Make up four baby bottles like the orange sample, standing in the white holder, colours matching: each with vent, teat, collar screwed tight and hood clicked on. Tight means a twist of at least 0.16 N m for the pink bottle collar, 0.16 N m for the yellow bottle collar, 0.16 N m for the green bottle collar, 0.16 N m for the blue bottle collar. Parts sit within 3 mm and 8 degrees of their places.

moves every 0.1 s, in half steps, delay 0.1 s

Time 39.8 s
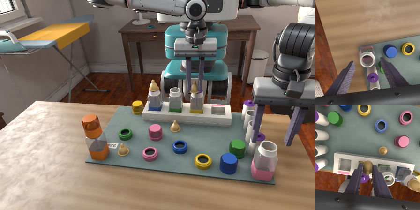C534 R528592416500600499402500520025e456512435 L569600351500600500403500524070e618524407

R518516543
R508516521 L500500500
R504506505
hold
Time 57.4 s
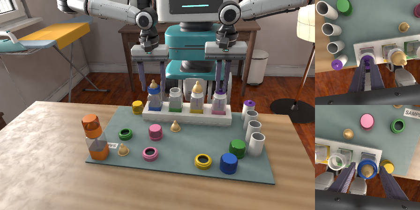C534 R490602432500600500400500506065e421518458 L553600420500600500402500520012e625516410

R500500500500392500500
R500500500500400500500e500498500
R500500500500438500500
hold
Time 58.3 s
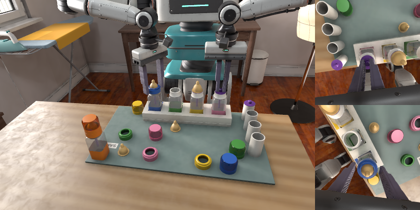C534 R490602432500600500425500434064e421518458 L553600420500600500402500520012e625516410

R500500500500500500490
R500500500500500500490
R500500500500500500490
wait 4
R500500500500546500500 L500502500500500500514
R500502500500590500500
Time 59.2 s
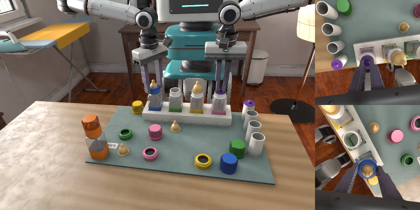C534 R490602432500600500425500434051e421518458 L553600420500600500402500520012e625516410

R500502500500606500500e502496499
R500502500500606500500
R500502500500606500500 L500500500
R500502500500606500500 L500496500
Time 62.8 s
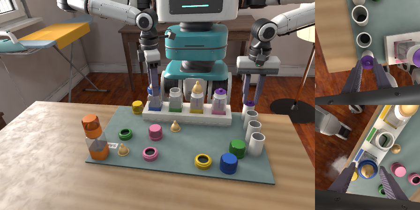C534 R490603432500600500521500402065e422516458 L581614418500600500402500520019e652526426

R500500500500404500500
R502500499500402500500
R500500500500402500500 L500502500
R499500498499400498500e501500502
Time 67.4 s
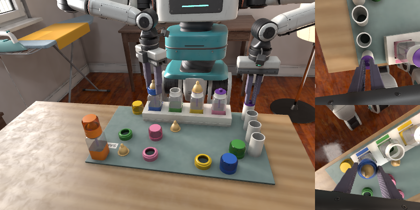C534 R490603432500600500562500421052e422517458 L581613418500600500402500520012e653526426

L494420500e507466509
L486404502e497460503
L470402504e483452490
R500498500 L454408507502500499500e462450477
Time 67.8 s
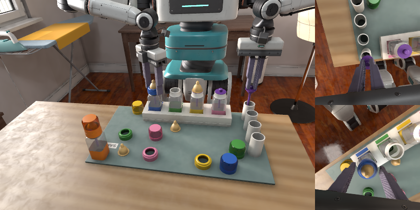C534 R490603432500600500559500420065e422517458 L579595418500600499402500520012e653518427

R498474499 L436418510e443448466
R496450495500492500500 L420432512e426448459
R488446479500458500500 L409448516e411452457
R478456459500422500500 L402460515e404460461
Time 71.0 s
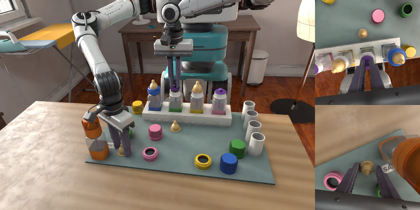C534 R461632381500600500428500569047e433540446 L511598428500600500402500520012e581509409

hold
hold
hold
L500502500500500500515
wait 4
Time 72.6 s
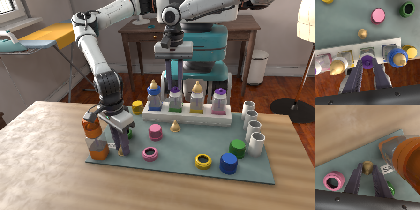C534 R461632381500600500428500569027e433540446 L511598428500600500402500520027e580510409

L516472446500464500500e529480500
L521492419500448500505
L524512408500440500500
R505490503 L525524405500438500518
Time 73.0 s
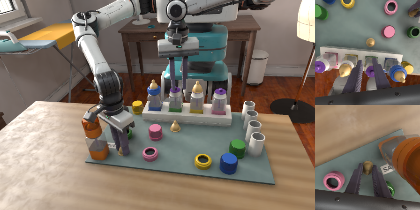C534 R461632381500600500428500569025e433540446 L514594415500600500401500490027e586507409

R511468509 L525526405500438500500
R523448523 L525526405500438500531
R543436540 L525526405498438501500
R557434554 L523526406498438501512
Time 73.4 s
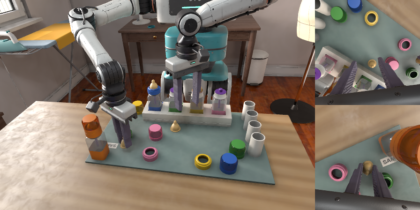C534 R465624384500600500428501569025e431536448 L520599394500600501416501445058e591511407

R564438563 L523526406498438501500
R566444564 L526530407500438500500e491522496
R571446565 L524534410500440500500
R571448567e507468496 L519546422498450499500
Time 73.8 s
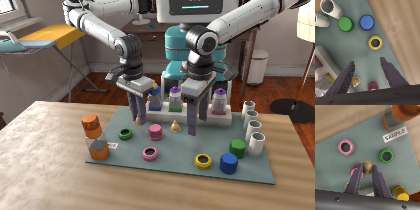C534 R479611398500600499428501569025e427529451 L525606374500600501451501413070e590517406

R569448568e509466495 L512570449498466499500
R569448568e514466492 L504578472496482501500
R571448567 L501566489
R573452566 L499544498498500501500
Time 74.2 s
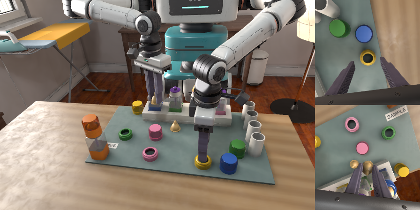C534 R494599412500600499428501569025e429521450 L528620364500600501472501404070e586527405

R574460568 L498520501
R564476563
R546502545
R528518525
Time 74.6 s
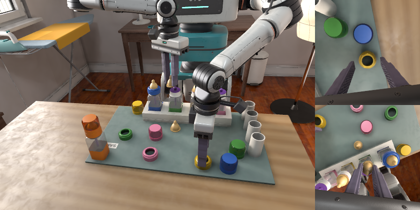C534 R508592426500600499428500569025e435516446 L528624364500600500471500404070e585531405

R512514511
hold
hold
hold
R500512500 L500516500
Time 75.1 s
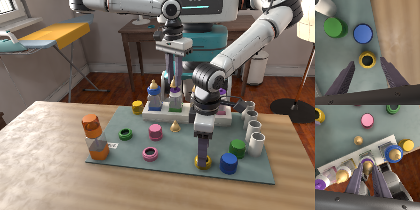C534 R511594428500600500428500569025e438517444 L528624364500600500471500404070e585530405

R500522500 L502530499
R500524500 L500538500
R500522500 L500534500
R500518500 L500522500
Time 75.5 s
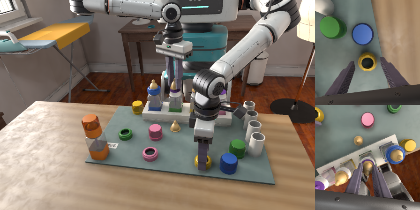C534 R511597428500600500428501569025e438518443 L528629364500600500471500404070e584534405

hold
R499502498500500500497
hold
hold
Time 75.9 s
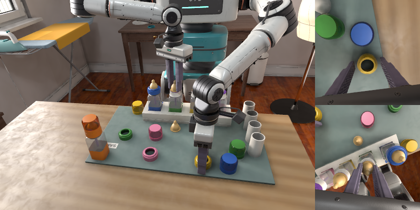C534 R511600428500600500428500569027e438520443 L528632364500600500471500404070e583536406

R500500500500500500504
hold
R500500500
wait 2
R500500500500500500513 L500502500500500500460
L500502500500500500460
L500502500500500500460
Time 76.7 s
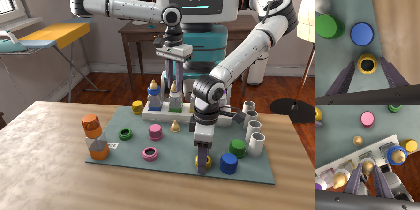C534 R511599428500600500428500569029e438520443 L528632364500600500471500404070e583536406

hold
L500500500500500500460
R500496500 L500500500500500500490
R499478498 L500500500500500500490
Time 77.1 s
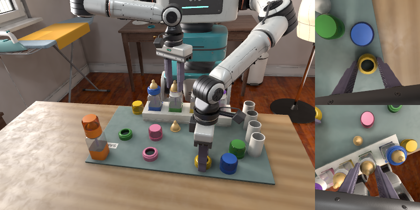C534 R511599428500600500428500569042e438520443 L528632364500600500471500404053e583536406

R495456495500498500500 L500500500500500500490
R476438488500496500500e483462521
R457432479500492500503e470466532 L499496502500496500500
R437456468500488500500 L499476513500480500500
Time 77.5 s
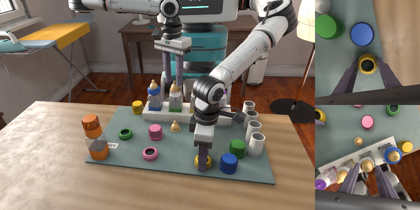C534 R508591427500600500427500568042e436515445 L528632364500600500471500404053e583536406

R422488460500484500512 L503454524500460500500
R419514459501484502500 L504440543500432500500
R422528460501484502509 L504436557502410499500
R424536461501484502500 L504436565502398499500e524426505
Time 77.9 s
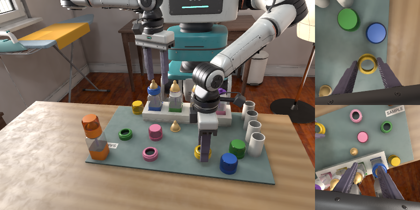C534 R493586419500600500420500560054e426516454 L528624369500600499502499400053e588527405

R422538460500484500507 L505440567502392499500e520424511
R424544459498486501500 L505442569502388499500e515426515
R426552461499486502500 L504442572502386501500e512426520
R432562465499486502500 L504442572502386501500e507426525
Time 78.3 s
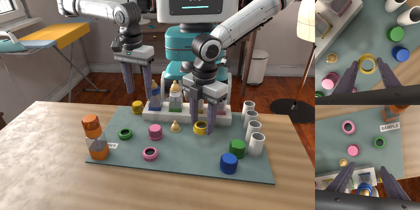C534 R476595410501600501413500550070e420522459 L529610383500600499573499431053e593510407

R439572470498488501500 L504444572502386499500e502426530
R454580476498492501500 L504444572504386499500e498424536
R466588483498494501500 L504444572504386499500
R482578488498496501500 L504444572502384499500
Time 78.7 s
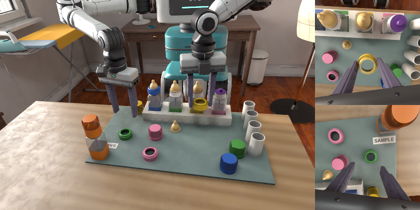C534 R463610403500600501409500542070e418529461 L530598399500600499599500510053e594493414

R492560494 L506446571502384499500
R499534498 L504454572502386499500
L503466570502388499500
R500502500 L504490557502408499500
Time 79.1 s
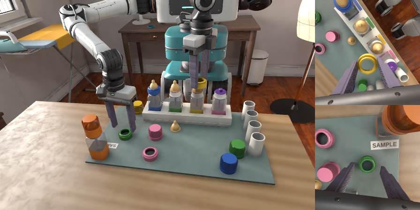C534 R461624402500600500409500541070e419535460 L531586415500600499556501583053e592477426

L503516539502436499500
L501522518502466501500
L500512506501488502500
hold
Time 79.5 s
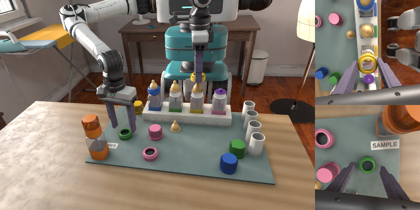C534 R460624402500600500409500541070e419535460 L532587423500600500509500600053e587470434

hold
R500514500 L499520498
R500528500 L499542498
R500536500 L498548499
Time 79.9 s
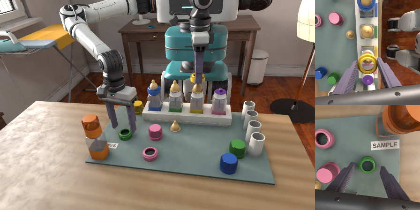C534 R461625402500600500409500541070e419535460 L532589424500600500508500600053e586471434

R499534498 L498544501
R500522500e505504495 L500538500
L500532500
L500520500
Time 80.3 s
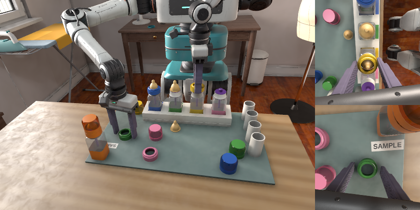C534 R461632402500600500409500541070e420538459 L531599424500600500508500600053e580474432

L500506500
hold
hold
R500502500500500500460 L500504500500544500500
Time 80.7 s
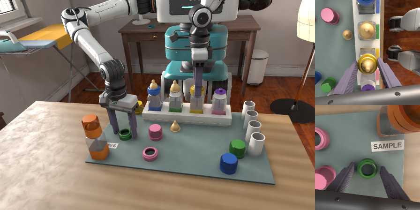C534 R461632402500600500409500541070e420538459 L532601424500600500508500600053e578475431

R500502500500500500460 L500504500500588500500
R500502500500500500460 L500504500500606500500
L500504500500606500500
R500500500500500500460 L500504500500606500500
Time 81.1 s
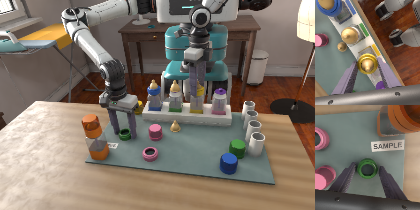C534 R461632402500600500409500541054e420538459 L532601424500600500564500577053e583479426

R500500500500500500490 L502504499500608500500
R499500498502500499490 L502504499500608500500
R499500498500500500490 L500504500500606500500
L500502500500606500500
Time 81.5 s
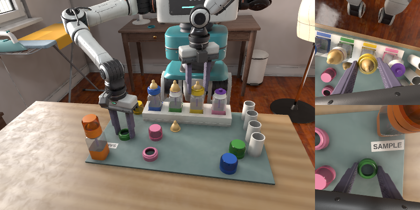C534 R460632402500600500409500541052e420538459 L532601424500600500600500508053e589485419

L502502499500608500500
L502502499501608502500
L500502500500606500500
L500502500500606500500e511524487
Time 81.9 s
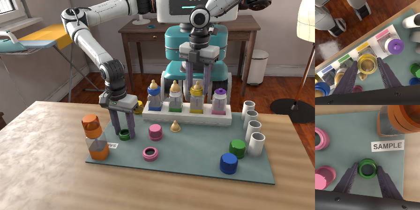C534 R461632402500600500409500541052e420538459 L532601424500600500575500434053e594492414

L500502500500606500500
L500502500500608500500
L500502500500608500500
L499502498501606502500e512522490
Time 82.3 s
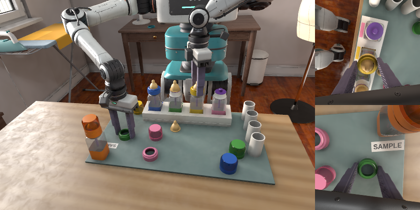C534 R460632402500600500409500541052e420538459 L532601424500600500505500400053e596497412

L499502498501606502500
L500502500500608500500
L500502500500608500500
L500502500500606500500e509518493
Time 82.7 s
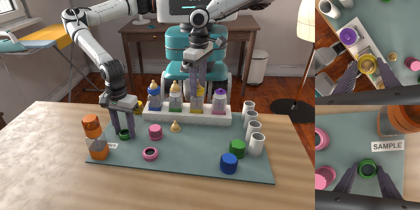C534 R460632402500600500409500541052e420538459 L532602424500600500432500427053e598502409

L500502500500606500500
L500502500500608500500
L500502500500608500500e505516495
L500502500500606500500
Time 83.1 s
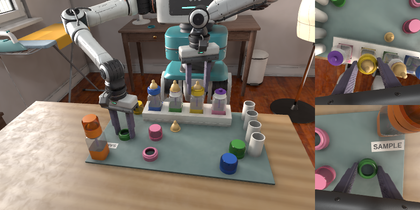C534 R461632402500600500409500541052e420538459 L532602424500600500400500498053e599506408

L500502500500606500500
L500502500500608500500e505512496
L500502500500608500500
L500502500500606500500
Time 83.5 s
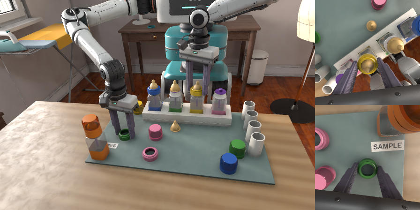C534 R460632402500600500409500541052e420538459 L532602424500600500429500570053e600509407

L500502500500606500500
L500502500500608500500e501510498
L500502500500600500500
L500502500500562500500
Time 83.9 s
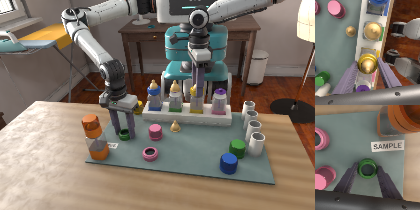C534 R461632402500600500409500541052e420538459 L531602424500600500500500600053e601512406

L500502500500522500500
hold
hold
L500502500500500500512
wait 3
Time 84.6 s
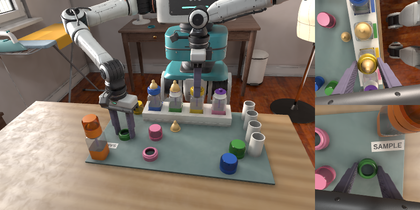C534 R461632402500600500409500541052e420538459 L531602424500600500518500598053e601513406

hold
hold
L502498499500476500500
L502498499500432500500
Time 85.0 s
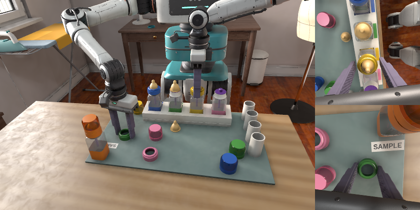C534 R460632402500600500409500541052e420538459 L531602424500600500518500598065e601513406

L500500500500400500500e497488503
L500500500500390500500
L499500498500390500500
L500500500500390500500e497484503
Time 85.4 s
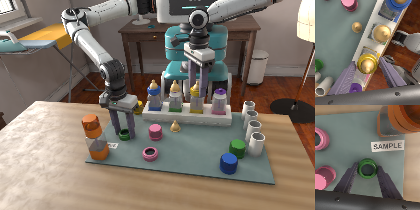C534 R460632402500600500409500541052e420538459 L532602424500600500454500589065e601511407

L500500500500390500500
L500500500500390500500
L500500500501390502500e497486505
L500500500501390502500
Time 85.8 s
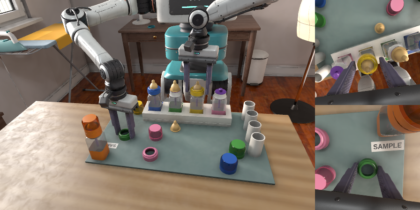C534 R460632402500600500409500541052e420538459 L532602424500600500404501526065e600508407

L500500500500390500500e494478508
L500500500502388499500
L500498500500388500500
L500500500500390500500
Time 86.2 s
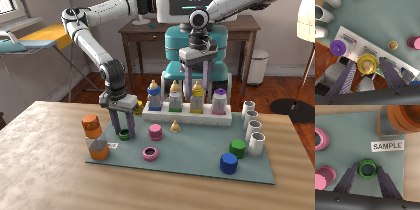C534 R460632402500600500409500541052e420538459 L532602424500600500416500446065e599504409

L500500500500390500500e492478509
L500500500500390500500
L500500500500390500500
L500500500500390500500
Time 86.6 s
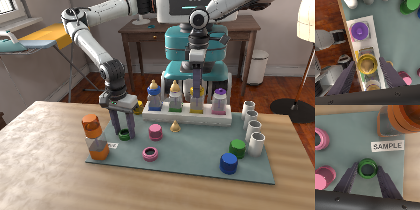C534 R460632402500600500409500541052e420538459 L532602424500600500484500401065e597500410

L500500500500390500500e489472513
L500500500500390500500
L500500500500390500500
L500500500500390500500
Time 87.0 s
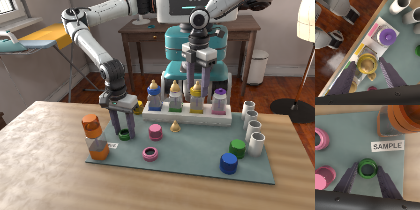C534 R460632402500600500409500541052e420538459 L532602424500600500562500422065e594495413

L500498500500390500500
L500498500500390500500e479466523
L500500500500390500500
L500500500500390500500
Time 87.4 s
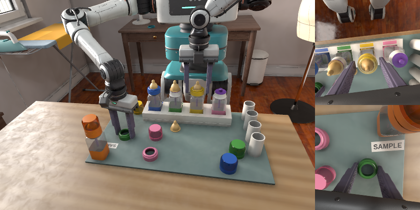C534 R461632402500600500409500541052e420538459 L532602424500600500600500494065e591489417

L500500500500390500500
L500500500500390500500
L500500500500390500500
L500500500500390500500
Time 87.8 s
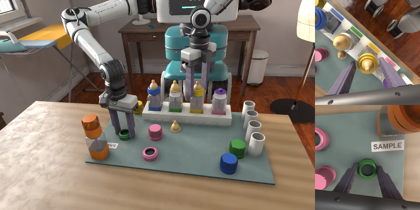C534 R460632402500600500409500541052e420538459 L532602424500600500572500570065e586482423

L500500500500416500500
L500500500500460500500
hold
hold
